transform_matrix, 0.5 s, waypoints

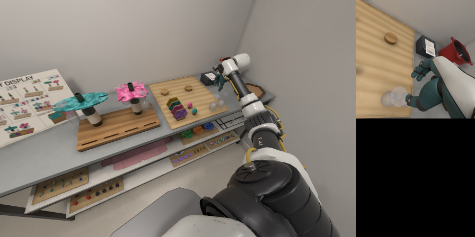R 487 -660 186, 0 0 -100, 86 -50 0, 40, tips 15 19 124, 24 75 125, 6 74 126, -10 41 66, -21 39 60. Base. Head -35 45. Camera 83 -53 622, 54 -40 -74, -57 -82 3
matrix: 0.502 0.865 0.000 0.487 0.865 -0.502 0.004 -0.660 0.003 -0.002 -1.000 0.186; gripper: 0.040; thumb: 0.015 0.019 0.124; index: 0.024 0.075 0.125; middle: 0.006 0.074 0.126; ring: -0.010 0.041 0.066; little: -0.021 0.039 0.060
base: 0.000 0.000 0.000
head: -0.608 0.784

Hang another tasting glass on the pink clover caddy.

matrix: 0.503 0.864 0.002 0.464 0.864 -0.503 0.000 -0.717 0.001 0.002 -1.000 0.175; middle: 0.006 0.075 0.125
